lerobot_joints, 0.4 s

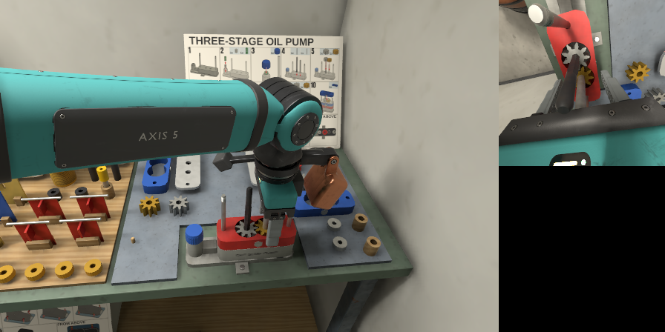R joints 9 1 103 0 76 28, 652 -96 68, 0 0 -100, 60 80 0, 66. Camera 337 -333 512, 57 53 -63, 71 -70 5
{"j1.pos": 9.2, "j2.pos": 0.9, "j3.pos": 103.4, "j4.pos": -0.1, "j5.pos": 75.8, "j6.pos": 28.1, "grip.pos": 60}

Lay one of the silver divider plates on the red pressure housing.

{"j1.pos": 9.2, "j2.pos": 0.7, "j3.pos": 101.5, "j4.pos": -0.1, "j5.pos": 78.0, "j6.pos": 28.6, "grip.pos": 60}
